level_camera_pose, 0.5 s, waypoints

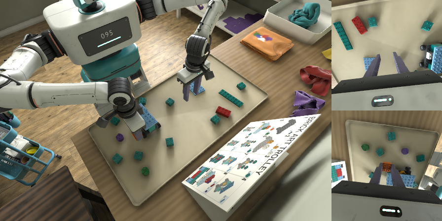R -142 644 312, 0 100 -1, -59 0 80, 30. L 83 654 503, -1 100 0, -78 -1 -62, 48. Base. Camera 761, -4 84 54, 100 5 0
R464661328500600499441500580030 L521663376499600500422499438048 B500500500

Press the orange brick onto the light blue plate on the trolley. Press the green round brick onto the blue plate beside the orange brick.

R468658354499600500439499579000 L538667383500600500422500438048
